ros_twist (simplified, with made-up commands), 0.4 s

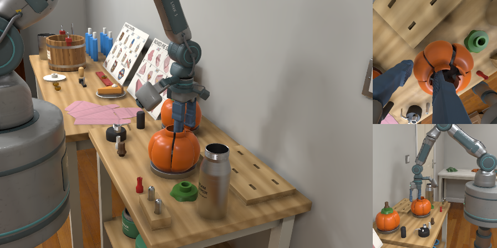R 521 125 126, -1 2 -100, -82 -57 0, 48. Base. Camera 129 -902 622, 34 85 -40, 93 -35 5

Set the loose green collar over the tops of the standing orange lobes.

twist: {linear: {x: -0.002, y: 0.000, z: 0.030}, angular: {x: 0.00, y: 0.00, z: 0.00}}
gripper: {position: 0.049}
cmd_vel: {linear: {x: 0.000, y: 0.000}, angular: {z: 0.000}}
